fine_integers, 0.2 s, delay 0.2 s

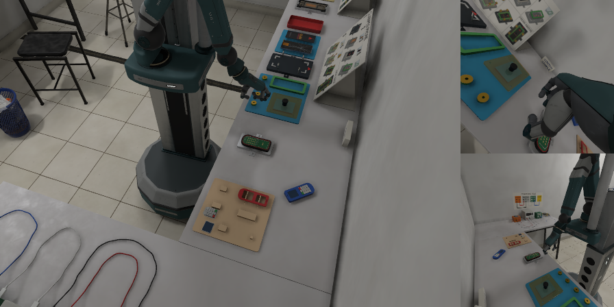R 40 414 901, 5 1 -100, -9 100 1, 27, tips 16 18 107, 17 76 108, 6 43 74. Base. Camera 1031 588 1863, -58 -16 -80, -28 96 1
4009,41375,90103,-1381,30868,185,2701,1608,1773,10686,1663,7608,10788,635,4338,7371,0,0,0

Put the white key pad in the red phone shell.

3968,41378,90107,-1368,30845,183,2699,1616,1788,10689,1668,7572,10783,637,4338,7382,3249,4,39
